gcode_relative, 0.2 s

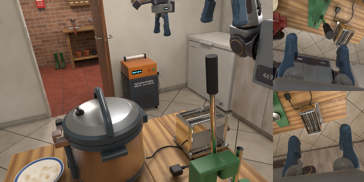R 314 -347 489, 0 0 -100, 0 -100 0, 72. L 368 22 560, 0 0 -100, 0 -100 0, 72. Base. Camera 640 343 603, -27 -87 -41, -94 32 -8

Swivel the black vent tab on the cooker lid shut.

M100 (base) -0.5 -2.0 0.9
